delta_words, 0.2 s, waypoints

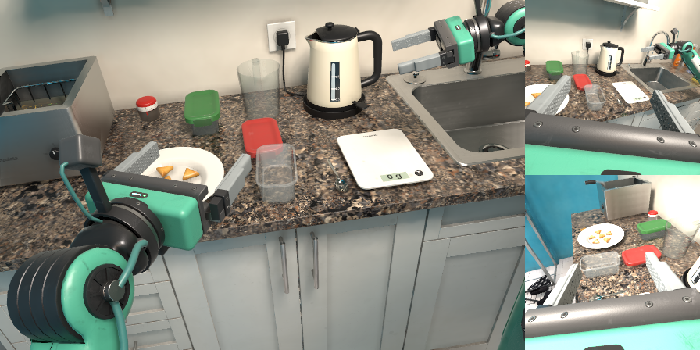R 243 350 829, -96 26 12, 10 -8 99, 88. L -104 280 414, 33 7 94, 94 1 -34, 110. Camera 1535, -5 60 80, 100 9 0

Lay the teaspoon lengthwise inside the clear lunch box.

R left 13 down 16 away 4 tipnear 4 cw 7 tipright 4 close 4 L right 0
